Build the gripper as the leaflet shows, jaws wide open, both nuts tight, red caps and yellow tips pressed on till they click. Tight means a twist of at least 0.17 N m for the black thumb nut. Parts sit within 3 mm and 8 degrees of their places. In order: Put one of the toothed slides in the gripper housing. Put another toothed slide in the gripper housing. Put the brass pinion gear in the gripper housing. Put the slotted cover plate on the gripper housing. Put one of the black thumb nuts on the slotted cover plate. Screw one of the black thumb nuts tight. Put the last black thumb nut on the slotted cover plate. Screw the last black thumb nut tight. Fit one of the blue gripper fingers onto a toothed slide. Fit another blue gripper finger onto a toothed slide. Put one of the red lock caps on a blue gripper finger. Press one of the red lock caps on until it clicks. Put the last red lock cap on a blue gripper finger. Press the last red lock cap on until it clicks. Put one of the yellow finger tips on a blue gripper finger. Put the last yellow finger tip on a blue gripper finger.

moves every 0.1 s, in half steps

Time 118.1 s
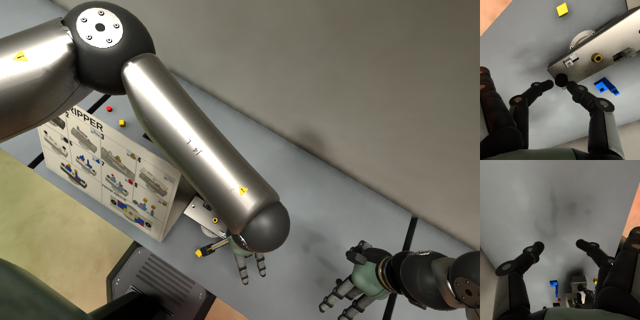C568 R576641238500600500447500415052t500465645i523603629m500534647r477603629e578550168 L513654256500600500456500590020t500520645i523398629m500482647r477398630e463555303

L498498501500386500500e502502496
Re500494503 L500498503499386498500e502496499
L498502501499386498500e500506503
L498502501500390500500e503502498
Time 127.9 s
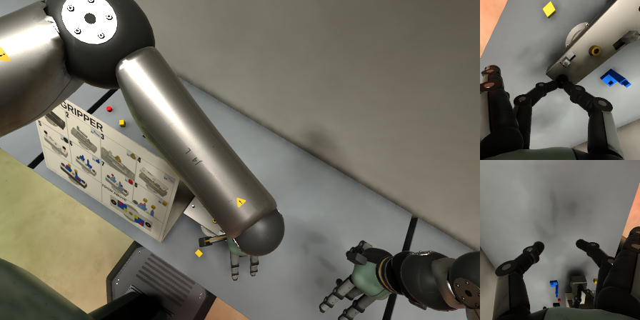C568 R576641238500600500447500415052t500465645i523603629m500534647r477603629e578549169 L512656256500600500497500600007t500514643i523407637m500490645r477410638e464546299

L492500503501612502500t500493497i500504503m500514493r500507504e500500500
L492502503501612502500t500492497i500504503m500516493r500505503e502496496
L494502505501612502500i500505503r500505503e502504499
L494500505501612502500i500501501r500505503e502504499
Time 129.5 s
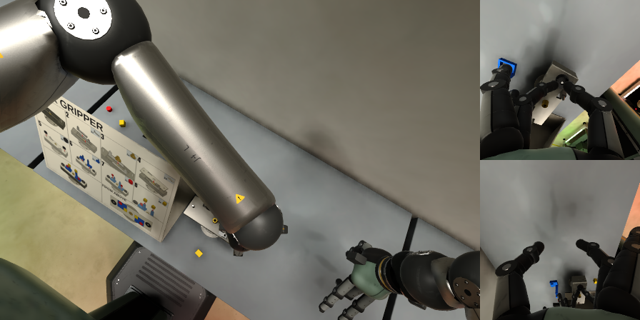C568 R576641238500600500447500415052t500465645i523603629m500534647r477603629e578550169 L512656258499600499480499402007t500514644i523420644m500490645r477422645e464545299

L502502496502592499500
L499502496502566499500
L499502496500536500500
hold
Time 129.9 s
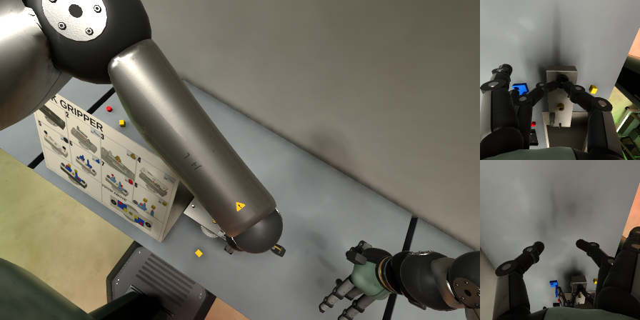C568 R576641238500600500447500415052t500465645i523603629m500534647r477603629e578550169 L513656257499600500442499419007t500514644i523420644m500490645r477422645e466540296

hold
L498496497i500501500m500515493
L498494497499496498500t500495498i500495497m500510495r500494497
L498492497499474498500t500501500i500486492m500500499r500486492
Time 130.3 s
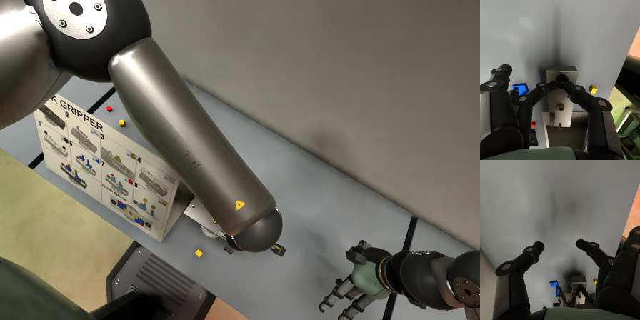C568 R576641238500600500447500415052t500465645i523603629m500534647r477603629e578550169 L513656257499600500445499417007t500514644i523418643m500490646r477419644e465540296

L496492498500446500500t500505501i500482489m500493501r500482489
L494494499500416500500t500506501i500484489m500492501r500482488
L495498504502396499500r500487491
L496500501500388500500i500494495
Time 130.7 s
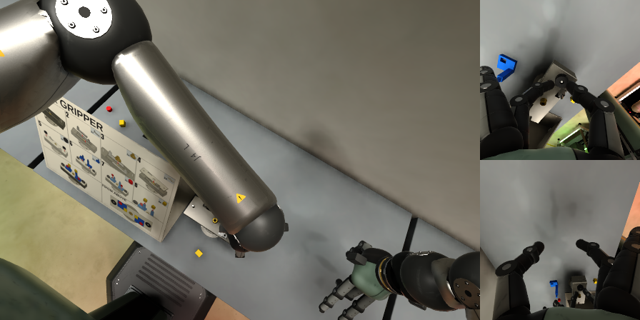C568 R576641238500600500447500415052t500465645i523603629m500534647r477603629e578550169 L512655257499600500497500400018t500519644i523400632m500483646r477400631e464545300

L494500499499386498500t500501501
L494500499500386497500r500499499
L493498498500388500500i500499499r500498498
L493498498500386500500e498530507
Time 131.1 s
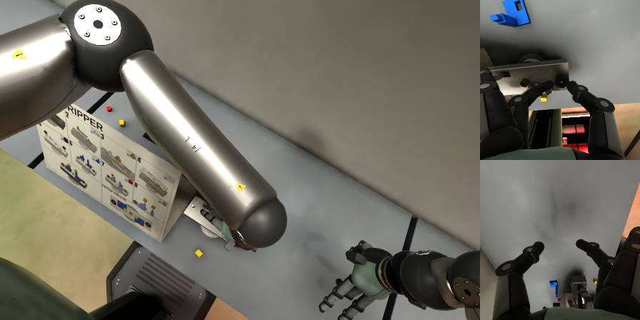C568 R576641238500600500447500415052t500465645i523603629m500534647r477603629e578550169 L512655257500600499574500433020t500520645i523398630m500482646r477399631e462554303

L495500496500386500500e500516500
L495500496500386500500e503500498
L496498495500386500500e504500495
L498498497500386500500e504498495
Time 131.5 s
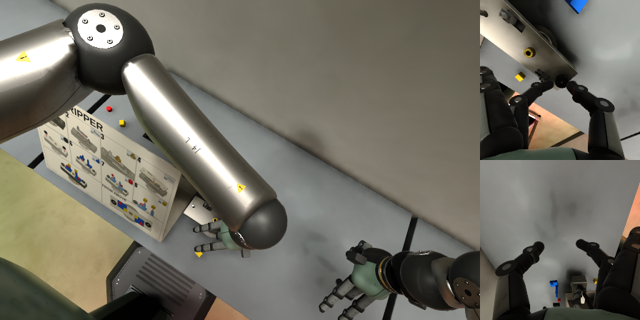C568 R576641238500600500447500415052t500465645i523603629m500534647r477603629e578550169 L512655257499600500597501523020t500520645i523399630m500482646r477399631e462555303

Re500496503 L498498497499386498500e502504496
Re501498504 L498498497500386497500e502500496
L498498497500388500500e505504496
Re501500502 L499498496500386500500i500498498e505496494
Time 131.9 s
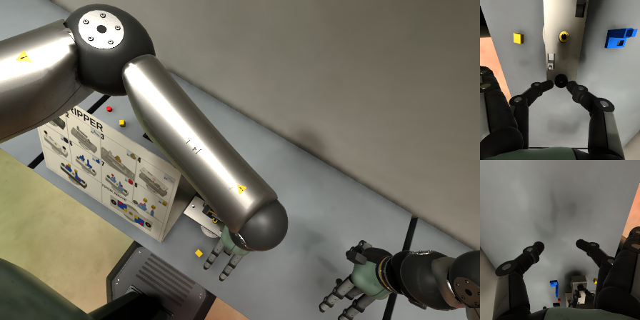C568 R576641238500600500447500415052t500465645i523603629m500534647r477603629e578549169 L512655256500600500556500583020t500520645i523399630m500482646r477399631e462555303

L500500497500384500500e505506496
Re500504500 L500498500499386498500e502500496
L500498500499386498500e502498499
L500498500500388500500e505500496
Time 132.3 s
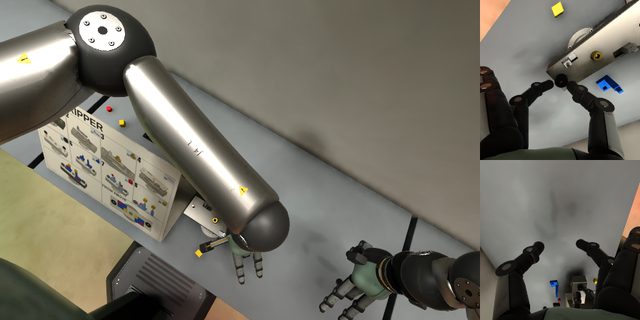C568 R576641238500600500447500415052t500465645i523603629m500534647r477603629e578549169 L513655256500600500462500593020t500520645i523399631m500482646r477399631e463555303

L500500500500386500500e504504495
Re500504500 L500498500499384498500e502500499
L500498500499386498500e501502502
L497500502500388500500e502504499
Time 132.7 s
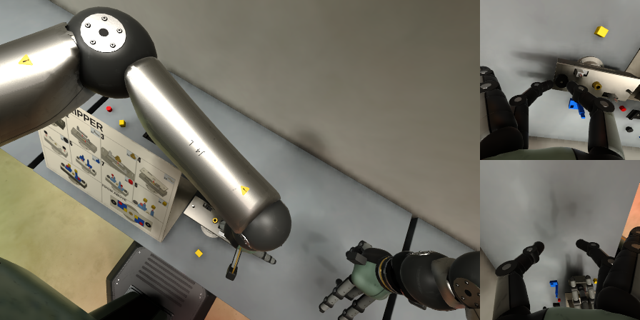C568 R576641238500600500447500415052t500465645i523603629m500534647r477603629e578550169 L513655256499600499405500532020t500520645i523399631m500482646r477399631e463556302

L497502502500390500500
L498506501502408499500e498524501
Re500502500 L497508502502430499500
L497504500500462500500
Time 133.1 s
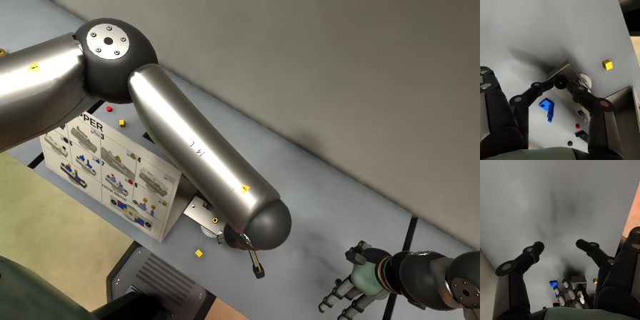C568 R576641238500600500447500415052t500465645i523603629m500534647r477603629e578550168 L513656257499600500404499471020t500520645i523399631m500482646r477399631e463559303

L497500500499486498500
hold
hold
L499500498500502500500i500498498m500501500r500498498
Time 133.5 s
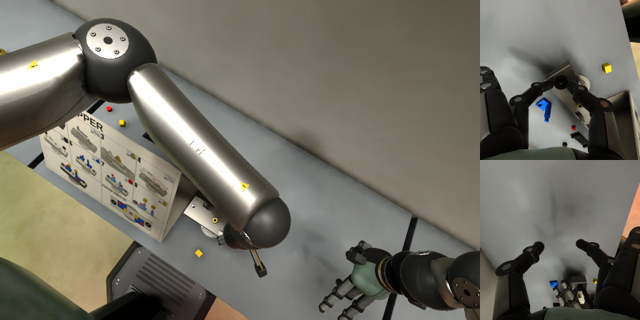C568 R576641238500600500447500415052t500465645i523603629m500534647r477603629e578549169 L513657257500600500405500468020t500520645i523399631m500482646r477399631e462560303

L499500498500504500500m500504500
L497500500500506500500
L497498500500508500500t500499500m500505500
L497500500502512499500t500494498i500498498m500507497r500498498
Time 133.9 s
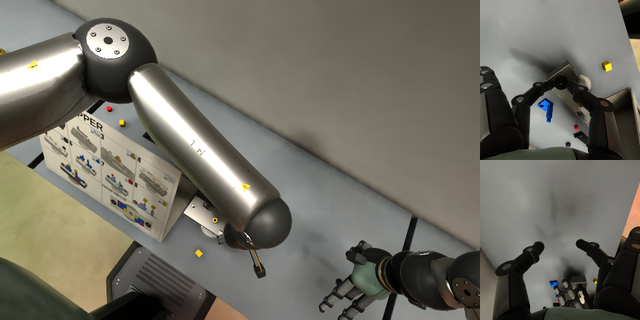C568 R576641238500600500447500415052t500465645i523603629m500534647r477603629e578549169 L513657257499600500404499473018t500520645i523400631m500485647r477400631e462559303

L497500500502522499500t500493498i500500499m500508497r500500499
L497500500500538500500t500492498i500501500r500501500
L497500500500558500500
L496502498500582500500i500499499m500506498r500499499
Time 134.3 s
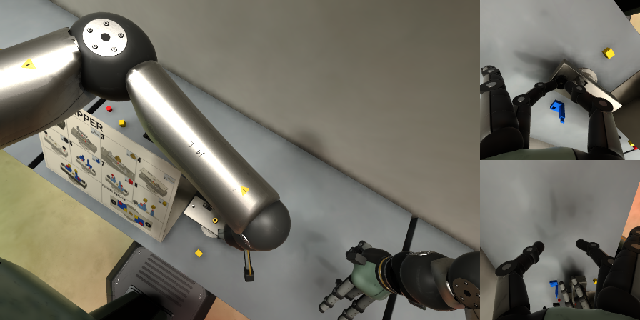C568 R576641238500600500447500415052t500465645i523603629m500534647r477603629e578549169 L513656256500600500400500500011t500517644i523404635m500488645r477404635e463557302

L496502498500602500500t500494498m500507498
L496502498500612500500t500494498i500498498m500508497r500498498e508464487
L495502496500614500500t500494498m500509496
L493502498500612500500i500498498m500510496r500498498
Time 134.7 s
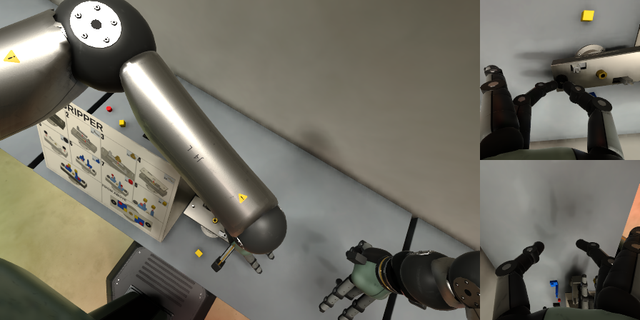C568 R576641238500600500447500415052t500465645i523603629m500534647r477603629e578549169 L513656256500600500430500572007t500514643i523406637m500489645r477406637e464550300

L493502498501612502500t500494498i500497498m500511496r500497498e506482488
L493502500501614502500t500493498m500513495
L493502500500612500500t500492497i500497498m500514494r500497498e500502500
L493502500500614500500
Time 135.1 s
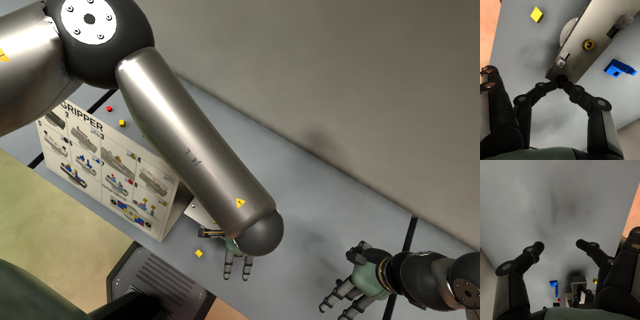C568 R576641238500600500447500415052t500465645i523603629m500534647r477603629e578549169 L512656256500600500507500600007t500514644i523404635m500489645r477404635e465546299

L492504503500614500500t500490496m500516492r500501500e500504500
L494504502501614502500i500501501m500517492e502506499
L495504504501612502500t500489495m500519491r500502501e502504499
L495504504501612502500t500488494i500502501m500520490r500506504e502506499
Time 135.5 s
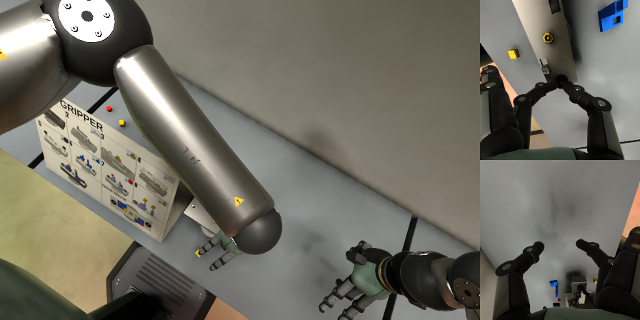C568 R576641238500600500447500415052t500465645i523603629m500534647r477603629e578549169 L512656256500600500585501552007t500514644i523405636m500489645r477406636e464546299

L496504505500612500500
L496504505500612500500t500487494i500501501m500522489r500506504e500502500
L498502504503612500500t500486494m500523488r500505503e502504499
L498502504503614500500t500485493i500498498m500524487e502502499
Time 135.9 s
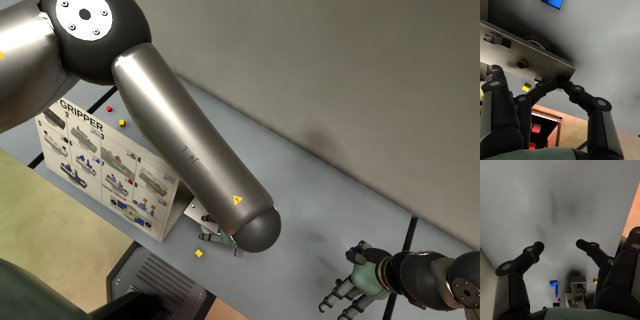C568 R576641238500600500447500415052t500465645i523603629m500534647r477603629e578549169 L512656257500600500596500471007t500514643i523408638m500489645r477413641e464545299

L500504503500614500500t500484492i500499499m500525486r500503502e502504499
L500504503500612500500e502506499
L501504502502610499500t500483492i500498499m500527485r500503501e502504499
L501504502503614500500t500482491m500528484r500502501e505506494
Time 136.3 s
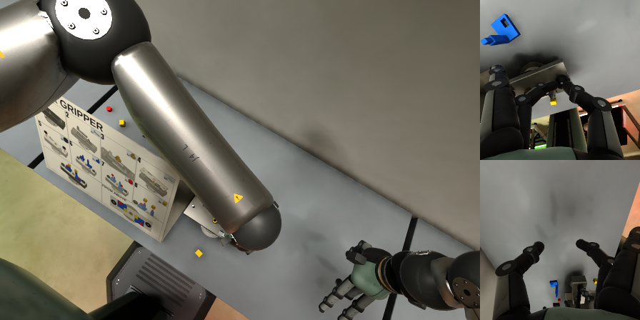C568 R576641238500600500447500415052t500465645i523603629m500534647r477603629e578549169 L512656257500600500542500409007t500514643i523410640m500489645r477417643e464545300

L501504502501614502500t500481491i500498499m500529483r500502501e505506494
L502504499500612500500t500481490m500530482r500502501e502506499
L502504499500610500500t500480490i500501501m500531481r500503501e506500491
L500504497502594499500t500479489m500532480r500503501
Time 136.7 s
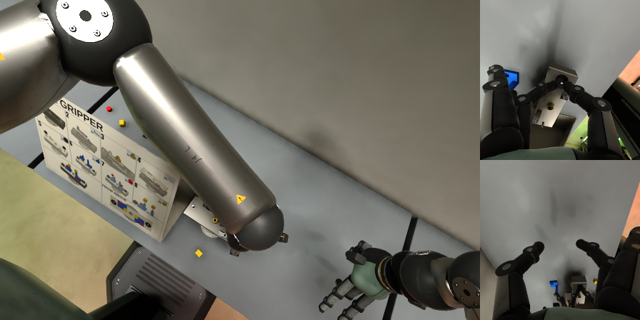C568 R576641238500600500447500415052t500465645i523603629m500534647r477603629e578549169 L513656257499600499464499407006t500514643i523410640m500489645r477420644e464545299

L499502498502570499500
L499502498500540500500i500501500r500502501
hold
L497498500500492500500i500502501
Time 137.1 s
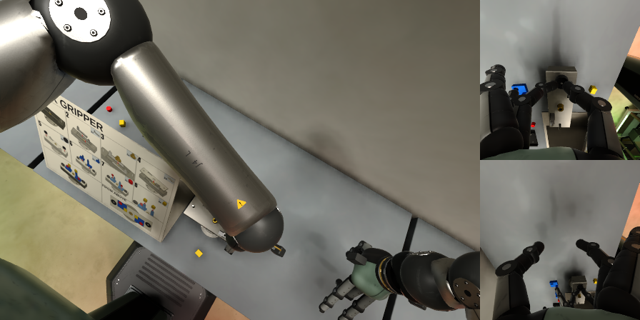C568 R576641238500600500447500415052t500465645i523603629m500534647r477603629e578549169 L513656257499600500443499418007t500514643i523412640m500489645r477421645e465542297

Li500505503
hold
hold
hold
L497496500t500481490m500530482r500499499
